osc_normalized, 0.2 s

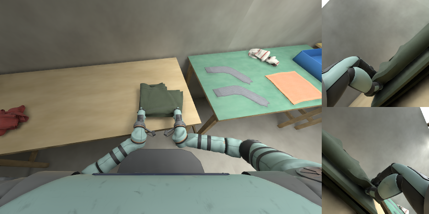R 425 -94 52, 71 -1 -70, 70 -2 71, 2, tips 18 26 105, 18 42 105, 3 40 105. L 422 110 52, 71 3 -70, -70 -4 -71, 2, tips 10 -26 105, 18 -41 105, 3 -42 106. Base. Head 0 56. Camera 82 0 656, 52 0 -85, 0 -100 0

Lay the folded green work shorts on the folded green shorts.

[-0.030, 0.001, 0.008, 0.000, 0.000, 0.000, 1.00, 0.000, 0.000, 0.000, 0.000, 0.000, 0.000, 0.000, 0.000, 0.000, -0.033, 0.003, 0.014, 0.000, 0.000, 0.000, 1.00, 0.000, 0.000, 0.000, 0.000, 0.000, 0.000, 0.000, 0.000, 0.000, 0.000, 0.000, 0.000, 0.000, 0.000]
